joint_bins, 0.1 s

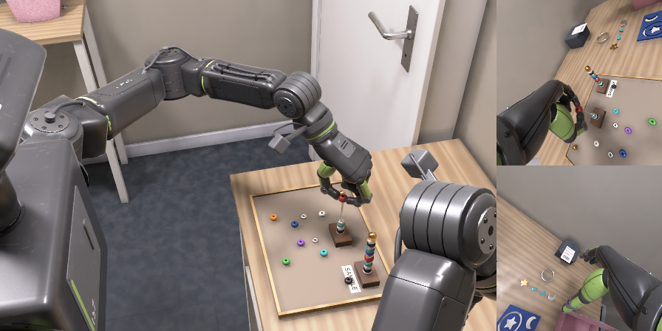R joints 94 36 -58 88 -117 99 -138, 573 -194 304, 0 0 -100, 100 0 0, 96, tips 15 -12 123, 21 106 124, 4 106 125, -13 107 122, -28 104 102. L joints 73 53 -68 103 78 -63 7, 521 185 111, 0 0 -100, -76 65 0, 4, tips 18 -33 106, 19 -59 107, 6 -45 64, -10 -41 57, -21 -41 52. Torso joints 352. Base. Camera 271 -485 853, 9 73 -67, 98 -17 -5

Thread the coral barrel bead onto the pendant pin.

128 128 128 128 128 128 128 255 128 128 128 128 128 128 128 128 128 128 128 128 128 128 128 124 128 127 128 126 131 128 1 128 128 128 128 128 128 128 128 128 128 128 128 128 128 128 128 128 128 128
